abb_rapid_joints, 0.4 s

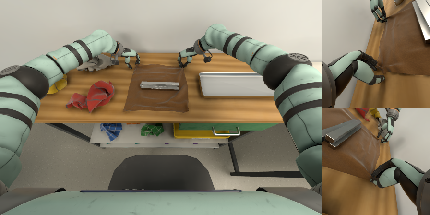R joints 79 36 -76 48 137 -60 -43, 637 -118 867, 1 2 -100, 32 95 3, 0, tips 13 37 103, 19 47 105, 3 45 104. L joints 71 41 -65 60 110 -53 -16, 642 145 864, 2 -2 -100, -60 80 -2, 24, tips 12 -21 104, 18 -58 105, 3 -58 105. Torso joints 248. Base. Head 0 55. Camera 127 0 1354, 47 0 -88, 0 -100 0
T_ROB_R: MoveAbsJ [78.5,36.1,-75.8,47.9,136.7,-60.0,-43.3], vmax, fine, tool0;
T_ROB_R: g_MoveTo 0.0;
T_ROB_R: Set_thumb [13.4,36.6,102.8];
T_ROB_R: Set_index [18.6,46.7,105.3];
T_ROB_R: Set_middle [3.5,44.6,104.2];
T_ROB_L: MoveAbsJ [71.0,41.4,-64.7,59.9,110.0,-53.3,-16.3], vmax, fine, tool0;
T_ROB_L: g_MoveTo 24.1;
T_ROB_L: Set_thumb [12.4,-21.0,104.2];
T_ROB_L: Set_index [17.7,-57.6,105.4];
T_ROB_L: Set_middle [2.9,-57.9,105.2];
Set_torso [247.7];
Set_base [0.0,0.0,0.0];
Set_head [-0.1,55.0];

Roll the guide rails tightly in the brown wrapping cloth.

T_ROB_R: Set_thumb [14.4,47.6,97.8];
T_ROB_R: Set_index [17.2,36.3,101.1];
T_ROB_R: Set_middle [3.9,42.1,103.0];
T_ROB_L: MoveAbsJ [72.7,43.4,-64.9,63.2,109.7,-54.8,-12.1], vmax, fine, tool0;
T_ROB_L: g_MoveTo 29.9;
T_ROB_L: Set_thumb [12.3,-17.1,104.2];
T_ROB_L: Set_index [17.8,-60.7,105.4];
T_ROB_L: Set_middle [3.9,-60.9,105.2];
Set_base [0.0,0.2,0.0];
Set_head [-0.3,55.0];
